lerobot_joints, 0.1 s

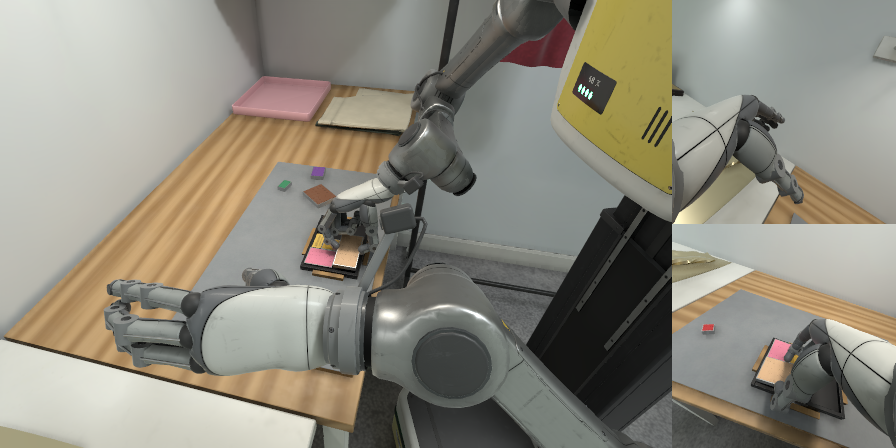R joints 10 43 -67 134 -15 -85 107, 416 -134 44, 13 32 -94, 92 -39 -1, 21, tips 15 24 122, 17 76 124, 7 48 73, -11 45 64. L joints 7 19 -25 128 -10 -46 88, 603 121 278, 58 -72 -39, -81 -48 -34, 104, tips 9 10 133, 25 -112 135, 7 -113 135, -11 -113 131. Torso joints 789. Base. Camera 495 369 555, -8 -75 -66, -99 12 -1
{"right_j1.pos": 10.2, "right_j2.pos": 42.9, "right_j3.pos": -67.0, "right_j4.pos": 134.2, "right_j5.pos": -15.0, "right_j6.pos": -85.2, "right_j7.pos": 106.7, "right_grip.pos": 20, "right_thumb_x.pos": 15.4, "right_thumb_y.pos": 24.4, "right_thumb_z.pos": 122.4, "right_index_x.pos": 17.1, "right_index_y.pos": 75.8, "right_index_z.pos": 124.0, "right_middle_x.pos": 6.9, "right_middle_y.pos": 47.8, "right_middle_z.pos": 72.9, "right_ring_x.pos": -11.3, "right_ring_y.pos": 45.4, "right_ring_z.pos": 64.0, "left_j1.pos": 6.9, "left_j2.pos": 19.2, "left_j3.pos": -25.4, "left_j4.pos": 128.4, "left_j5.pos": -10.3, "left_j6.pos": -45.7, "left_j7.pos": 88.3, "left_grip.pos": 100, "left_thumb_x.pos": 8.8, "left_thumb_y.pos": 9.9, "left_thumb_z.pos": 133.1, "left_index_x.pos": 24.9, "left_index_y.pos": -112.5, "left_index_z.pos": 134.8, "left_middle_x.pos": 6.5, "left_middle_y.pos": -112.5, "left_middle_z.pos": 135.3, "left_ring_x.pos": -11.4, "left_ring_y.pos": -113.2, "left_ring_z.pos": 131.3, "t1.pos": 788.9, "forward.pos": 0.0, "left.pos": 0.0, "turn_left.pos": 0.0}

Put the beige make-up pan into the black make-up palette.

{"right_j1.pos": 8.9, "right_j2.pos": 43.7, "right_j3.pos": -66.6, "right_j4.pos": 133.9, "right_j5.pos": -16.5, "right_j6.pos": -82.1, "right_j7.pos": 107.9, "right_grip.pos": 6, "right_thumb_x.pos": 15.4, "right_thumb_y.pos": 27.8, "right_thumb_z.pos": 121.7, "right_index_x.pos": 17.3, "right_index_y.pos": 72.0, "right_index_z.pos": 123.0, "right_middle_x.pos": 6.9, "right_middle_y.pos": 47.7, "right_middle_z.pos": 73.0, "right_ring_x.pos": -10.6, "right_ring_y.pos": 44.7, "right_ring_z.pos": 63.2, "left_j1.pos": 6.9, "left_j2.pos": 19.2, "left_j3.pos": -25.4, "left_j4.pos": 128.4, "left_j5.pos": -10.3, "left_j6.pos": -45.8, "left_j7.pos": 88.3, "left_grip.pos": 100, "left_thumb_x.pos": 8.8, "left_thumb_y.pos": 9.9, "left_thumb_z.pos": 133.1, "left_index_x.pos": 24.9, "left_index_y.pos": -112.5, "left_index_z.pos": 134.8, "left_middle_x.pos": 6.5, "left_middle_y.pos": -112.5, "left_middle_z.pos": 135.3, "left_ring_x.pos": -11.4, "left_ring_y.pos": -113.2, "left_ring_z.pos": 131.3, "t1.pos": 788.9, "forward.pos": 0.0, "left.pos": 0.0, "turn_left.pos": 0.0}
